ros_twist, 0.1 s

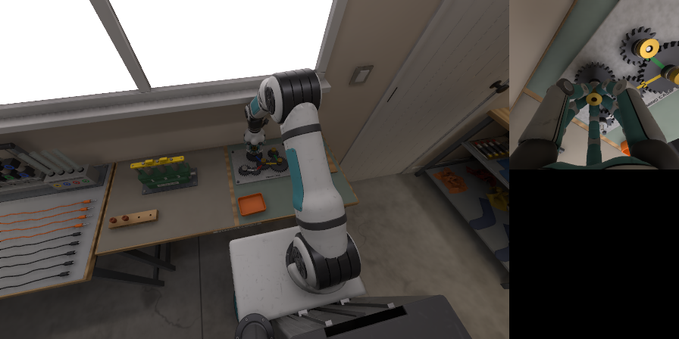R 658 36 69, 5 -1 -100, -98 21 -5, 20, tips 0 -19 146, 18 -6 146, 11 14 146, -10 14 146, -17 -6 146. Base. Head -12 56. Camera 13 173 854, 54 -12 -83, -21 -98 0

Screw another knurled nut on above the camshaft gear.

twist: {linear: {x: 0.000, y: 0.004, z: -0.002}, angular: {x: -0.03, y: 0.00, z: 0.07}}
gripper: {position: 0.005}
thumb: {thumb_x: 0.000, thumb_y: 0.000, thumb_z: 0.000}
index: {index_x: 0.000, index_y: 0.000, index_z: 0.000}
middle: {middle_x: 0.000, middle_y: 0.000, middle_z: 0.000}
ring: {ring_x: 0.000, ring_y: 0.000, ring_z: 0.000}
little: {little_x: 0.000, little_y: 0.000, little_z: 0.000}
cmd_vel: {linear: {x: 0.000, y: 0.000}, angular: {z: 0.00}}
head: {pan: 0.00, tilt: 0.00}
